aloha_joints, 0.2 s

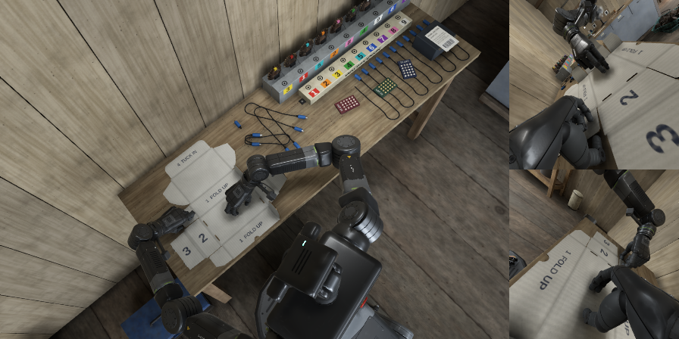R joints 46 49 -57 107 78 -59 -28, 422 -135 17, 1 1 -100, 30 95 1, 37, tips 16 24 124, 23 74 126, 6 78 125, -10 40 66, -21 39 59. L joints 63 11 -55 40 99 -76 -91, 563 32 0, 3 -22 -98, 22 95 -21, 16, tips 17 -26 106, 17 -69 107, 6 -44 75, -10 -40 66, -22 -39 60. Torso joints 283. Base. Camera 6 135 1484, 29 -26 -92, -81 -59 -9
[1.101, 0.191, -0.958, 0.705, 1.734, -1.330, -1.585, 0.16, 0.017, -0.026, 0.106, 0.017, -0.069, 0.107, 0.006, -0.044, 0.075, -0.010, -0.040, 0.066, -0.022, -0.039, 0.060, 0.808, 0.847, -1.001, 1.864, 1.353, -1.027, -0.489, 0.39, 0.016, 0.024, 0.124, 0.023, 0.074, 0.126, 0.006, 0.078, 0.125, -0.010, 0.040, 0.066, -0.021, 0.039, 0.059, 0.283, 0.000, 0.000, 0.000]

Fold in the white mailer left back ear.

[1.099, 0.167, -0.930, 0.654, 1.765, -1.347, -1.633, 0.16, 0.017, -0.026, 0.106, 0.017, -0.069, 0.108, 0.006, -0.044, 0.075, -0.010, -0.040, 0.067, -0.021, -0.039, 0.059, 0.789, 0.850, -1.012, 1.849, 1.348, -1.018, -0.510, 0.57, 0.014, 0.006, 0.125, 0.024, 0.075, 0.126, 0.007, 0.077, 0.126, -0.010, 0.040, 0.066, -0.021, 0.039, 0.059, 0.283, 0.000, 0.000, 0.000]
